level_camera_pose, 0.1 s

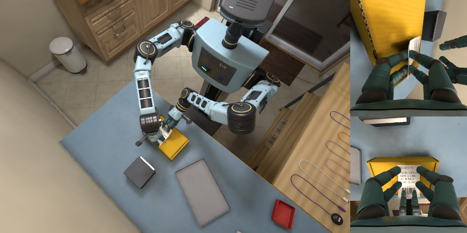R -79 809 213, -1 100 -1, -73 0 68, 30, tips 19 -23 131, 19 23 131, -19 23 131, -19 -23 131. L -16 854 282, -51 67 -54, -46 -74 -49, 0, tips 19 6 129, 19 -4 130, -19 -5 131, -19 5 131. Base. Camera 963, 3 93 38, 100 -3 0
R480702303499600499427500568030t500500500i500500500m500500500r500500500 L496714321449567446454426451000t500500500i500500500m500500500r500500500 B500500500

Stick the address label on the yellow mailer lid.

R486711310500600500427500569030 L497718322449567446454426451000t500477485i500538466m500537469r500461467
